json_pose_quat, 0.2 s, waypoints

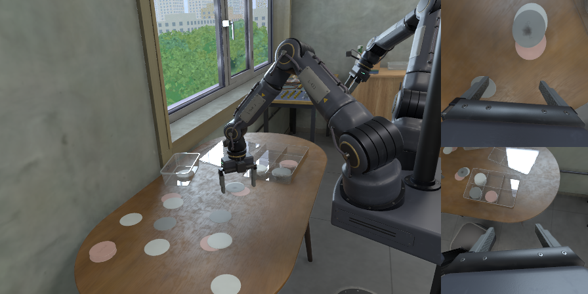R 398 -474 1064, 43 27 -86, 54 -84 0, 88. L 516 165 823, 0 -1 -100, -50 -87 0, 110. Base. Camera -167 956 1398, 65 -67 -37, -73 -68 -6
{"right": {"position": [0.398, -0.474, 1.064], "rotation": [0.073, -0.926, -0.269, -0.256], "gripper": 0.088}, "left": {"position": [0.516, 0.165, 0.823], "rotation": [0.003, 0.966, -0.257, 0.002], "gripper": 0.110}, "base": [0.000, 0.000, 0.000]}

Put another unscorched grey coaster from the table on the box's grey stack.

{"left": {"position": [0.512, 0.260, 0.805], "rotation": [0.002, 0.966, -0.258, 0.002]}}
